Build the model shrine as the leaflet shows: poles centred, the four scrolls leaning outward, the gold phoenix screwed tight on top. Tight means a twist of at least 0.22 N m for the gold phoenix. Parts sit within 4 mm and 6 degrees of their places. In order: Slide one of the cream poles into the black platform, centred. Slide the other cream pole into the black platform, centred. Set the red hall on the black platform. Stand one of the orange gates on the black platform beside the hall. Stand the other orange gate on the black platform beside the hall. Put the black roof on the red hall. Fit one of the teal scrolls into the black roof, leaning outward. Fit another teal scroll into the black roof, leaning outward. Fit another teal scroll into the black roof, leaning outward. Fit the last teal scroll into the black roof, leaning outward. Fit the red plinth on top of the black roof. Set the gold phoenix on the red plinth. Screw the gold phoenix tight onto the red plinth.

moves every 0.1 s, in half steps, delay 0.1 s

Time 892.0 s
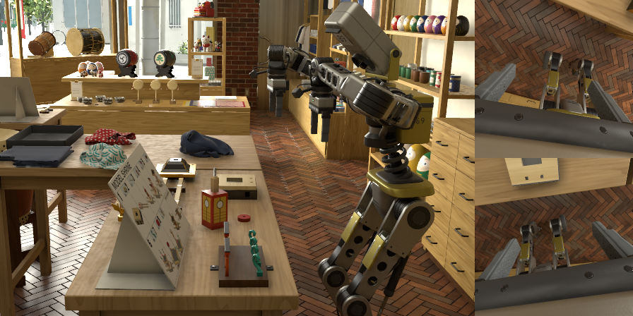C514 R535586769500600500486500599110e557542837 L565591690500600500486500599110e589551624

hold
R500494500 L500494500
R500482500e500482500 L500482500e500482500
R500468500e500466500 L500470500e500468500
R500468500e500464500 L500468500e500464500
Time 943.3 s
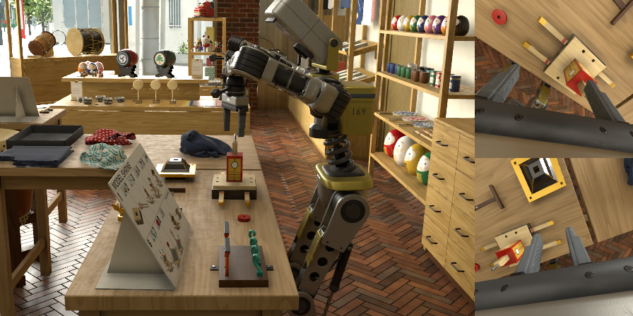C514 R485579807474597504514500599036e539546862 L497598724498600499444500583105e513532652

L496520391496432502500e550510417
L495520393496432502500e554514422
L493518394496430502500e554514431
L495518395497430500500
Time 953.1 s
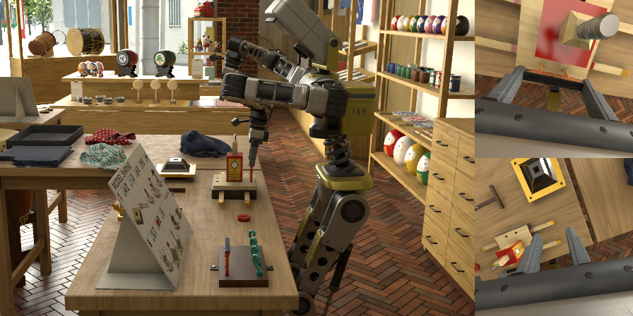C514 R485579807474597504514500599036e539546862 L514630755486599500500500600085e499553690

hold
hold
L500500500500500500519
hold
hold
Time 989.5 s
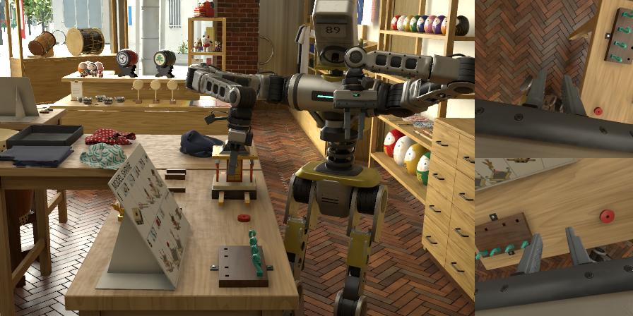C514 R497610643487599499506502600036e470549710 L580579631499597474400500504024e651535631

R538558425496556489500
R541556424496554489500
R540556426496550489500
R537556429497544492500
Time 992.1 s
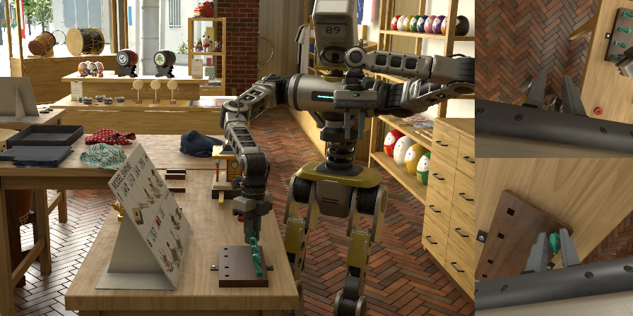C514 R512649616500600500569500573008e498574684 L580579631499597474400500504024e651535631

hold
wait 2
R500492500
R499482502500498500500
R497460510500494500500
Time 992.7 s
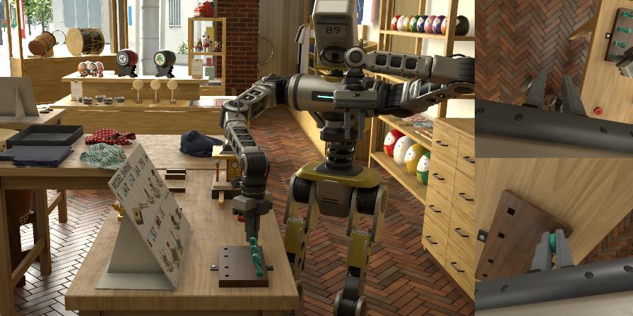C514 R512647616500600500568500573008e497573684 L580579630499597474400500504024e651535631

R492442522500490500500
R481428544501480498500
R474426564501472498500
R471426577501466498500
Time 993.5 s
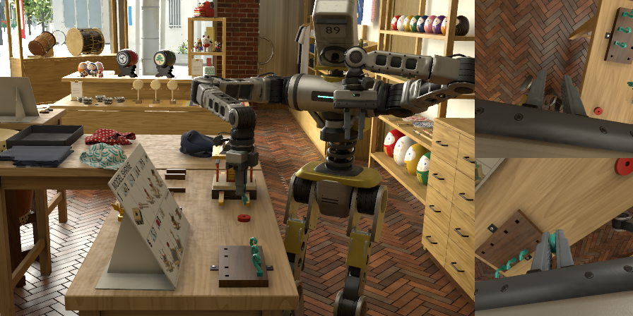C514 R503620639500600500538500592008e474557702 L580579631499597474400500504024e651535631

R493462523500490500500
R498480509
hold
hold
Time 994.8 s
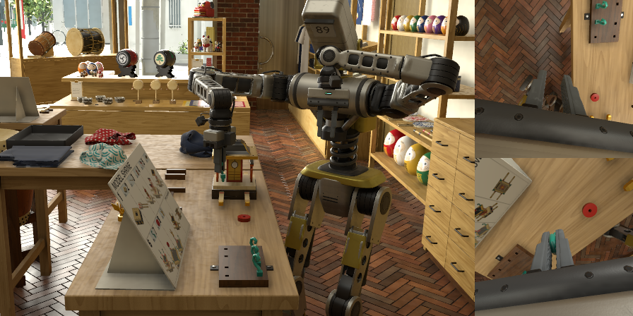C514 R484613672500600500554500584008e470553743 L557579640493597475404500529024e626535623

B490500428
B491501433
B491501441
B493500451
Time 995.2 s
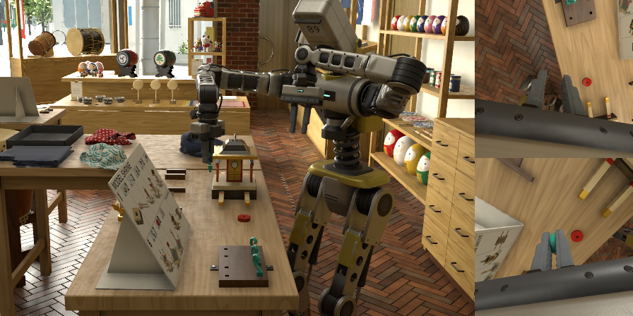C514 R477613695500600500569500573008e474553764 L542579650489597477411500546024e609535621

B495500463
R500500497 L501500498 B497500478
B499500490
B501500488
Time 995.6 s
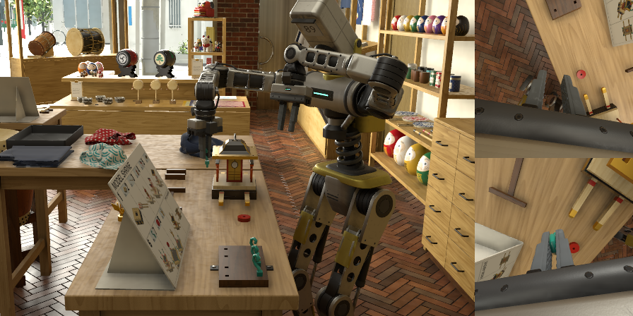C514 R474613707500600500575500566008e480553779 L535579657486597478416500554024e597535621

B503500473
B505500455
B506500442
R500500503 L499500502 B506500434
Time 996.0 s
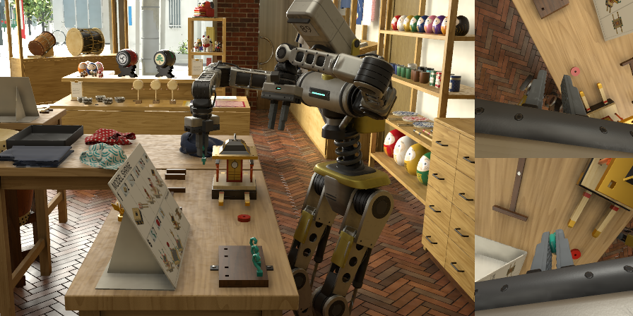C514 R470613718500600500581500558008e482553786 L526579662484597480422500562024e587535621

L499500502 B506499433
B506499437
B505500447
B504500461
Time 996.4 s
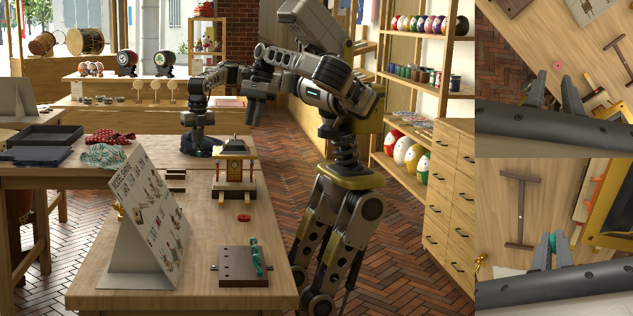C514 R465613744500600500592500540008e492553810 L508579677480597483436500577024e556535624

R500500497 L503500497 B502500479
R500500497
L503500497
hold
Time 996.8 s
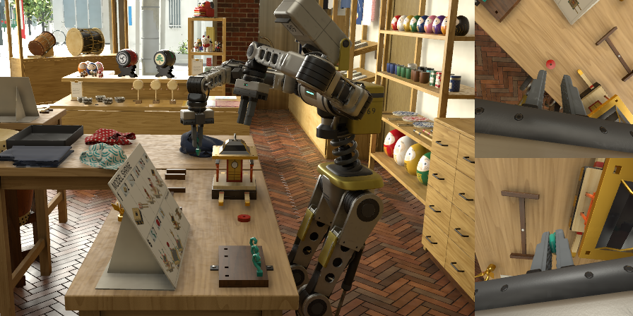C514 R465613748500600500593500537008e494553813 L505579679480597484439500579024e551535625

hold
hold
R505488507500496500500
R510476516500492500500
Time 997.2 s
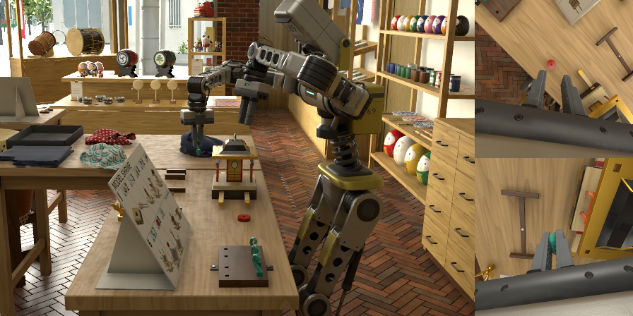C514 R465613748500600500593500537008e494553813 L506579679480597484439500579024e552535625

R520466538500482500500
R534464558500472500500
R541468572501466498500
R541478575501464498500
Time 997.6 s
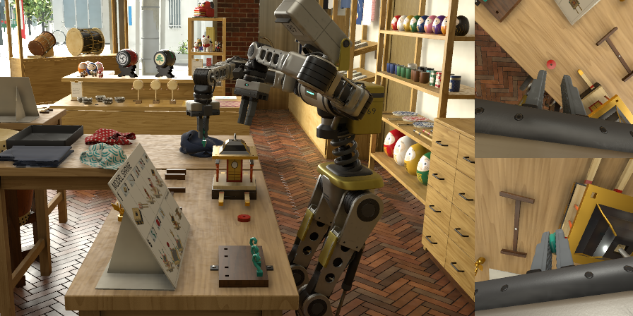C514 R472605759499600500584500554008e500550825 L506579679480597484439500579024e552535625

R540492571501466498500
R535504564501472498500
R525514545503482500500
R512518523500490500500
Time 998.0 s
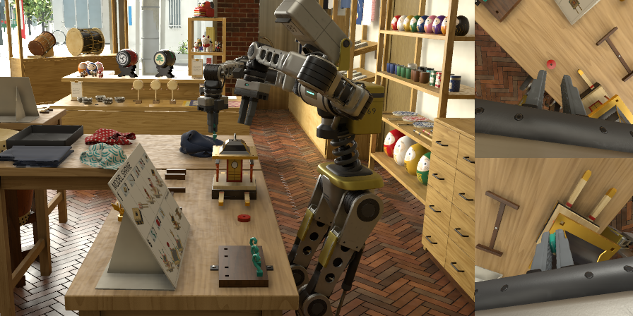C514 R479605772500600501571500570008e507552838 L506579679480597484439500579024e552535625

R505514507500494500500
R502506501
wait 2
R500502500
R499506502
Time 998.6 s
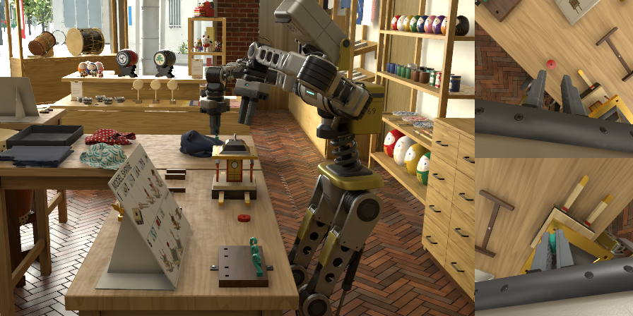C514 R480607773500600501569500572008e508553839 L506579679480597484439500579024e552535625

R499508502
R499508502498500499500
R500508503
R500508503
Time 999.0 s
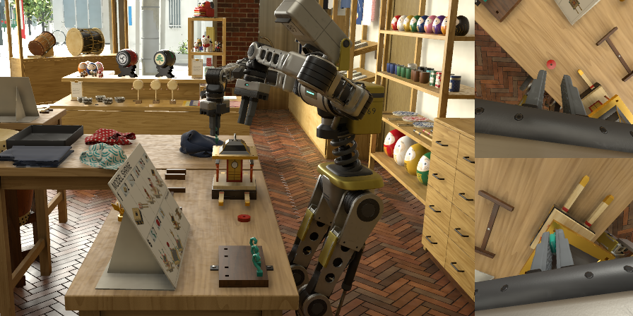C514 R479609773500600500569500572008e508554839 L506579679480597484439500579024e552535625

R502508501
R500508500
R500510500
R500510500
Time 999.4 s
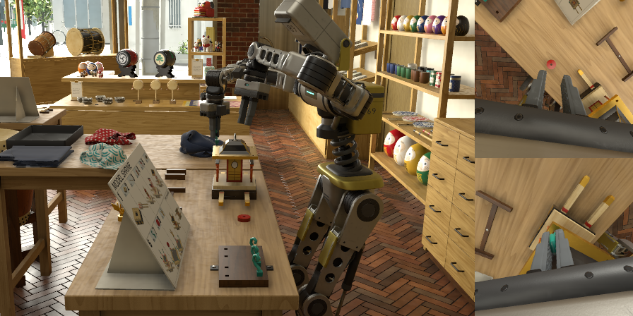C514 R479611774500600500569500572008e508555840 L506579679480597484439500579024e552535625

R500510500
R500508500
R500508500
R501510498
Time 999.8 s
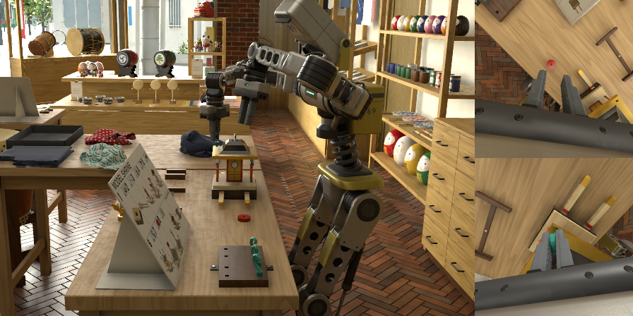C514 R479613774500600500569500572008e508555840 L506579679480597484439500579024e552535625

R501508498
R501504498
hold
hold
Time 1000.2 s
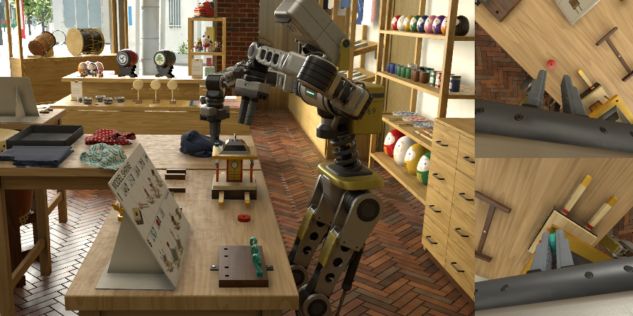C514 R480614774500600500569500572008e508556839 L506579679480597484439500579024e552535625

R500500500498500499522
hold
hold
hold
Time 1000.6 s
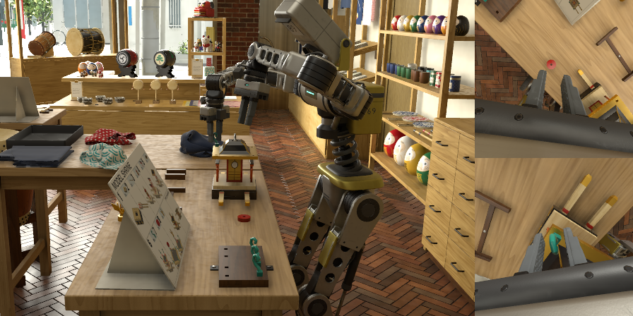C514 R480614774500600500569500572030e508556840 L506579679480597484439500579024e552535625

hold
hold
R500490500 L502500491500488500511
R500474500 L503504481501474498500
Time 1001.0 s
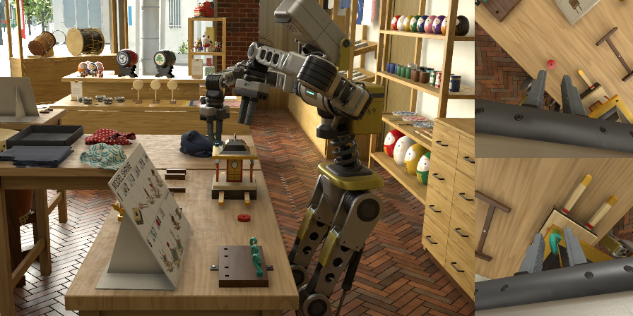C514 R480614774501600500569500572030e508556840 L506579679480597484439500579024e552535625

R500450500502502501500e503472500 L504514464501456498500
R499432507502508501500 L508524451503440497500
R495428530506522502500 L509528447504430498500
R490434557509536505500 L507528448504428498500
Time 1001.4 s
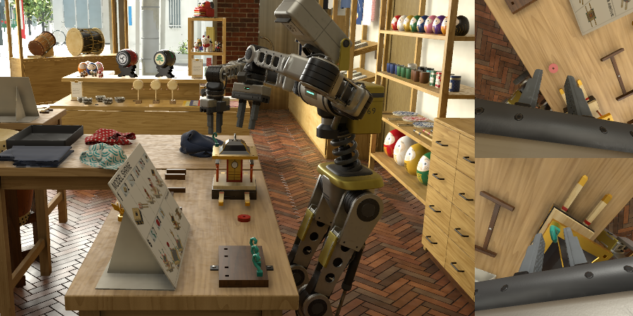C514 R479602775500600501573500569030e510550841 L507583671488597480414500552035e555537622

R489446580510546506500 L508528451503430497500
R487456592513550506500 L508528454503430500500e519510487
R489462596515554505500 L508526457503430500500
R490464597516556506500 L508524460503430500500
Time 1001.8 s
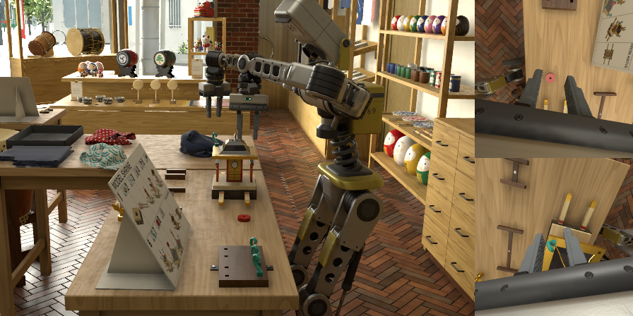C514 R477591792497599510592499540030e517549848 L508589660500598479400500501035e559540619

R493466597517554504500 L507526461503430500500
R495466595516552503500 L506524463503430503500
R497468587514544502500e525492516 L504524464503430503500
R496472575511534502500e524482512 L504524464503430503500
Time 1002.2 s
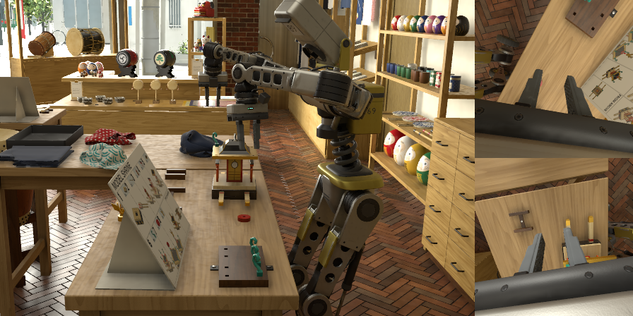C514 R476585810500598520600499505030e522549852 L510594653508598483410500457035e561543617

R497478553507522501500e522474508 L504522464503430503500
R500484531503512500500e515480505 L504522464502430501500
R500492513503504500500e509488502 L503522466500430503500
Re498498499 L502522467502430504500
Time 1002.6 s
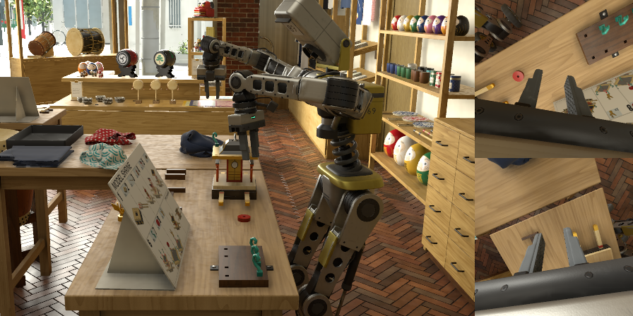C514 R475580822504597525599500487030e527545854 L511598645514599491443501417035e566547615

R500500500 L502522467502430504500
L503522466500430503500
L503522466499430504500
L502520467499430504500
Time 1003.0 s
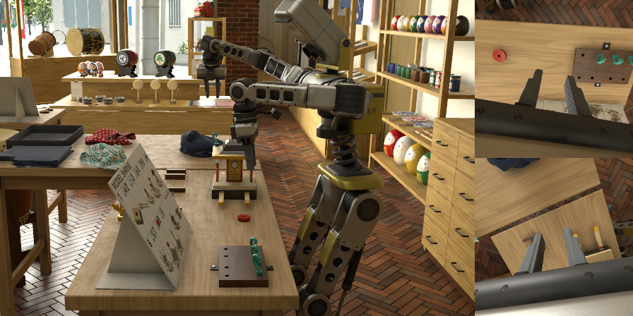C514 R475579823504597526599500487030e527545854 L511603638514599500492501400035e571550612

L500520466499430504500e526506494
L502520464497430503500
L500520463497428503500
L500522463497428503500
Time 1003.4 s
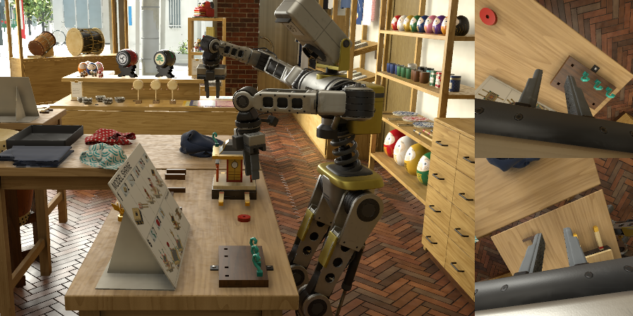C514 R475579823504597526599500487030e527545854 L512608630509599505549500413035e578553611

L500522463497430503500
L501522462496430502500
L503524460496430502500
L501524459496430502500
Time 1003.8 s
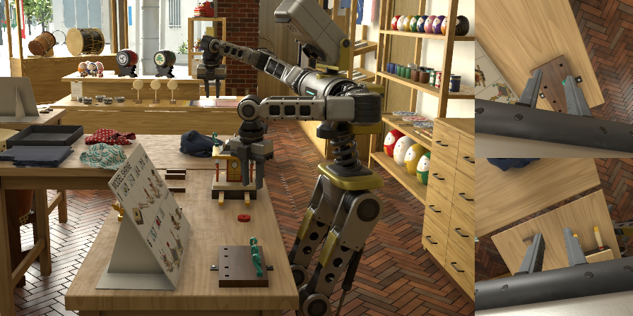C514 R475579823504597526599500487030e527545854 L512612623505600506583500444035e581555610

L501524459496430502500
L501524459496430502500
L502526457497430500500e506502500
L502530457496430499500e503500500
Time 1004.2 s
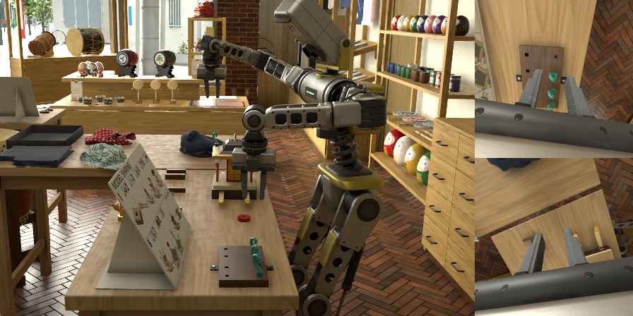C514 R475579823504597526599500487030e527545854 L512618613500600505600500500035e584557610

L501538462496430499500e500502500
L502544464496430499500
L502548470496434499500
L503550479497440497500
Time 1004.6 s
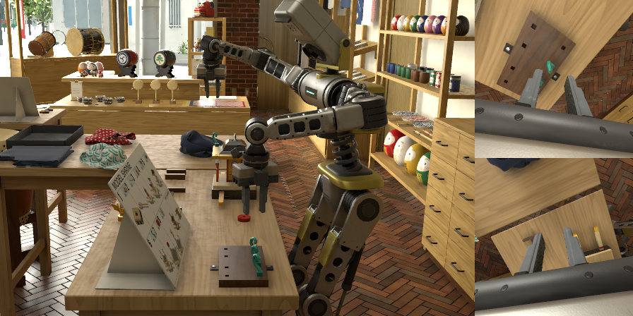C514 R475579823504597526599500487030e527545854 L512626605499600502590500544035e584558609

L502540489498454499500
L500528494498470499500
L498514499500486500500
L500504500500496500500
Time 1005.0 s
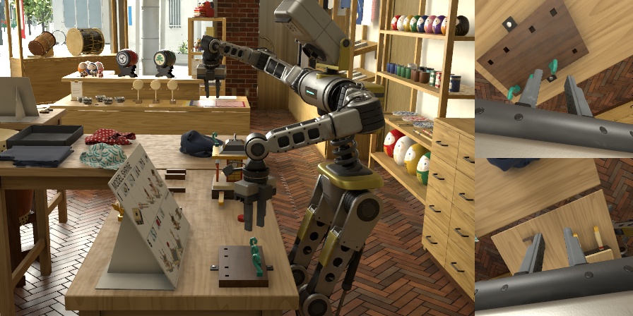C514 R475579823504597526599500487030e527545854 L513635602500600500568500573035e581559610

hold
hold
L500512500
L499526502499498502500
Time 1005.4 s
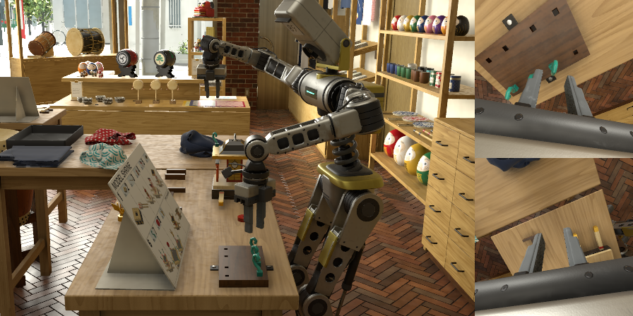C514 R475579823504597526599500487030e527545854 L512635602500600500568500574035e581559610

L500540503
L500546503
L500544500
L500538500
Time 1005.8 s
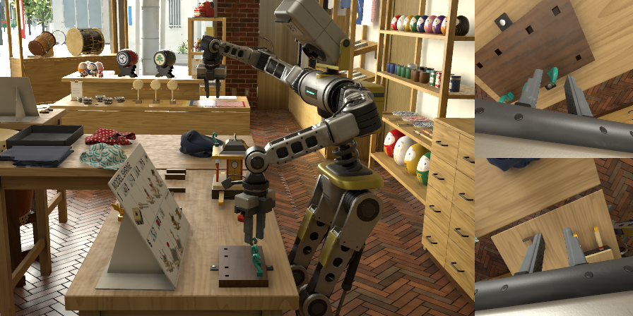C514 R475579823504597526599500487030e527545854 L512644602500600500567501574035e580561610

L500526500
L500516500
hold
L500502500
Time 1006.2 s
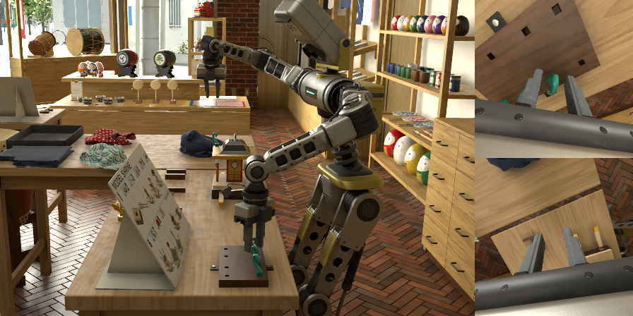C514 R475579823504597526599500487030e527545854 L513649602500600500567501574035e578563610

L500500500500500500465
hold
hold
hold
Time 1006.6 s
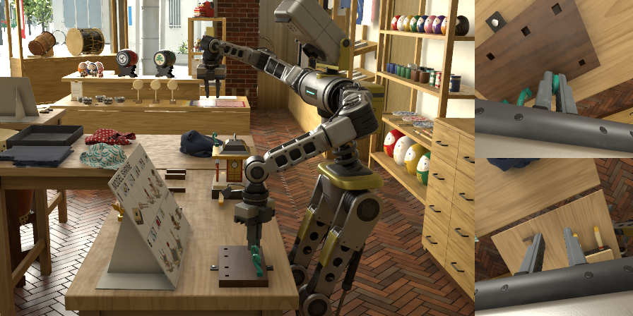C514 R475579823504597526599500487030e527545854 L513649602500600500567501574008e578563610

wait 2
L500494500
L499484502
L498464509500512500500
L496448520500526500500
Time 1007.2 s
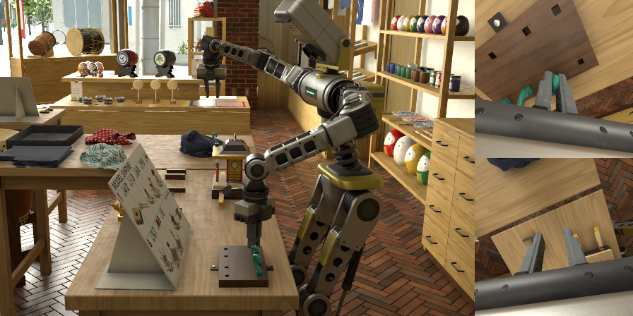C514 R475579823504597526599500487030e527545854 L512645603500600500569501572008e579562610

Re500502500 L489444543500544500500e506480500
L485450566500560500500
L480460578500568497500
L482468579501568498500
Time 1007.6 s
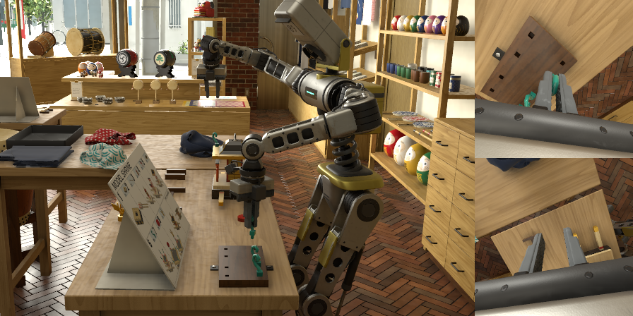C514 R475579823504597526599500487030e527545854 L509634616500600499592500539008e578558610

L482474577500568500500
L483478575500568500500
L483480572501568498500
L483482569501568498500e462484510
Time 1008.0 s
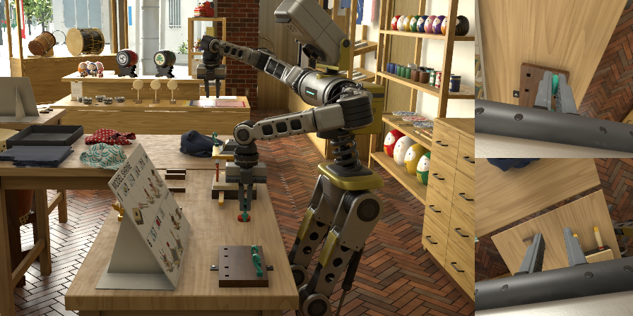C514 R475579823504597526599500487030e527545854 L506629632500600500599500489008e573557611

L485482566500568500500e464482511
L485482566502568501500
L487482565503568500500
L485482564501568498500
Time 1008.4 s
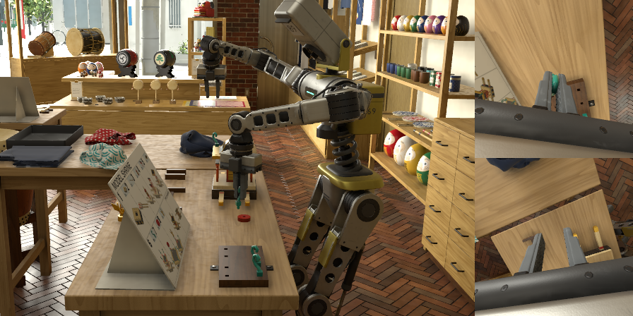C514 R475579823504597526599500487030e527545854 L502625646500600500581500442008e565554614

L486484562500568500500
L485484561502568501500
L486484559502568501500e462486520
L486482559500568500500
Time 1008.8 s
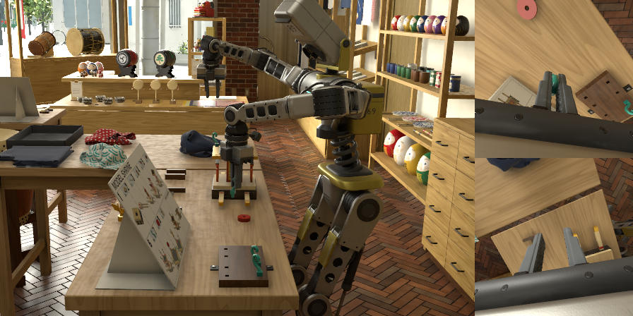C514 R475579823504597526599500487030e527545854 L499622659500600501542500409008e557551618

L486482559500568500500
L486484559502568501500
L486484559502568501500
L486484559500568500500
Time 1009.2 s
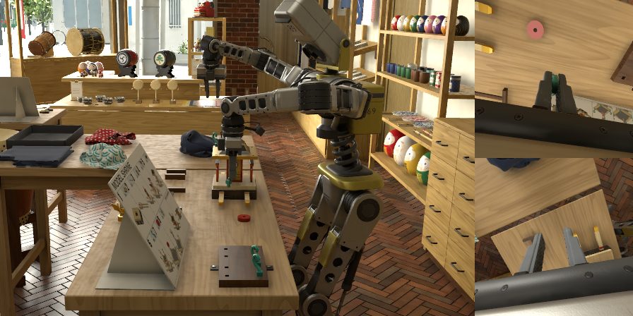C514 R475579823504597526599500487030e527545854 L497618670500600501499501400008e550550621

L485484561500568500500
L485482561501568498500e457488537
L485482558500568500500e460488537
L483482559502568501500e464492535
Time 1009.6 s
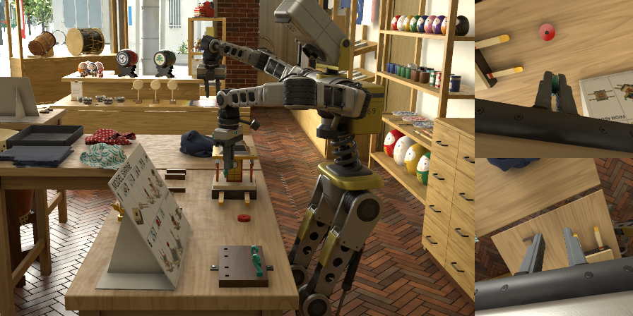C514 R475579823504597526599500487030e527545854 L493614685501600500445501417008e539547630

L485484561502568501500e463496540
L486482562502568501500e465496541
L485482564500568500500e465496544
L484482565500568500500e464492551
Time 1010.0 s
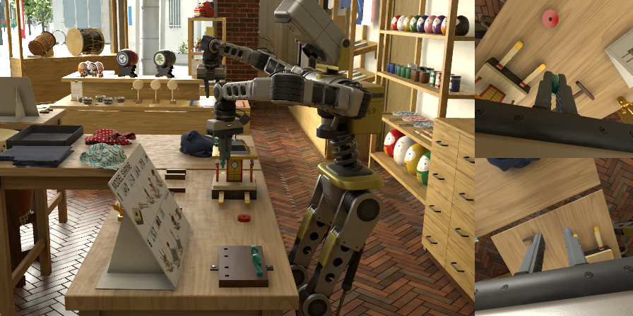C514 R475579823504597526599500487030e527545854 L491611696501600501414501448008e533547637

L482482567500568500500e464496554
L482480567502568501500e467498554
L483480569502568501500
L482480574500568500500
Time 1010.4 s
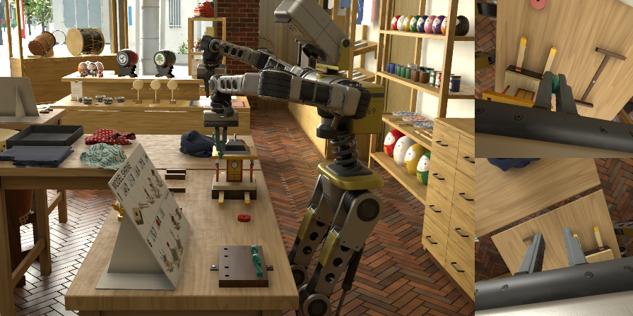C514 R475579823504597526599500487030e527545854 L486606713501600500400501503008e524546651

L480482578500568500500
L481486581502568501500
L480496578500566503500
L482506574499560502500
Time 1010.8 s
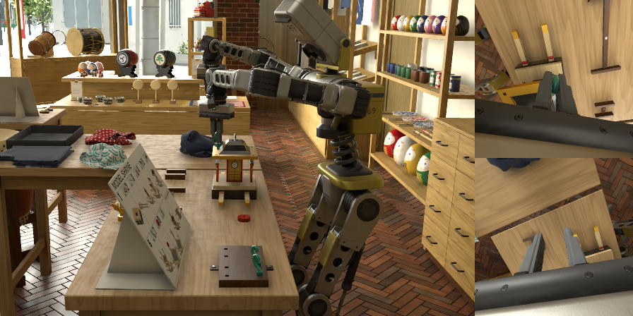C514 R475579823504597526599500487030e527545854 L483603728501600500411501545008e519546663

L488518551500544500500
L495524525502528501500
L498518506502514501500
hold
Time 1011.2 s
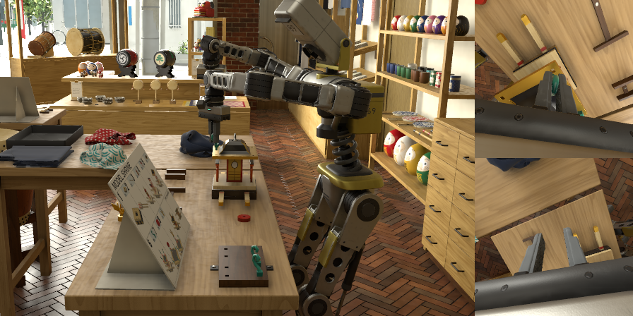C514 R475579823504596526599500487030e527545854 L481607737500600500428500569008e516550674

hold
hold
hold
L498504499
L498508499
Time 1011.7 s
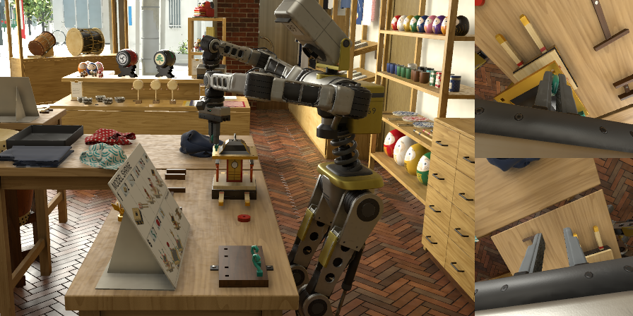C514 R475579823504597526599500487030e527545854 L481608737500600500428500569008e516550674

L500512500499500502500
L501510498
L501510498
L500510500
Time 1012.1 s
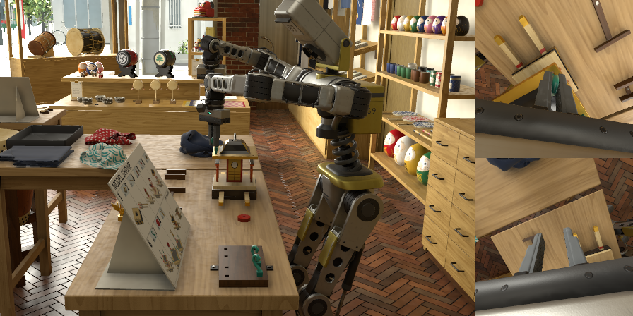C514 R475579823504597526599500487030e527545854 L481610737500600499428500569008e516551674

L500510500
L500508500
L500508500
L500510500
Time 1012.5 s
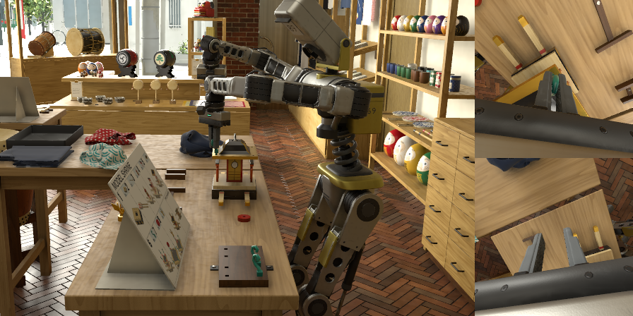C514 R475579823504597526599500487030e527545854 L481612737500600499428500569008e516551674

L500510500
L502510501
hold
hold
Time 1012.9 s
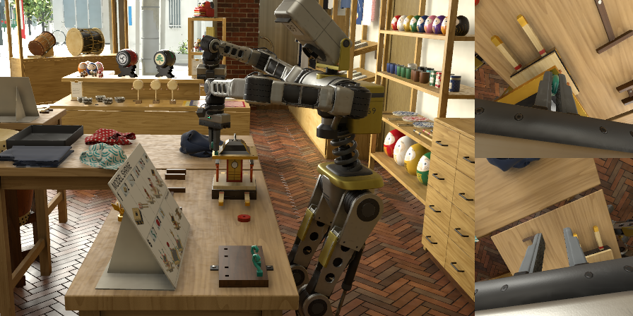C514 R475579823504597526599500487030e527545854 L481614737500600499428500569008e516553674

hold
L500502500500500500522
hold
hold
hold
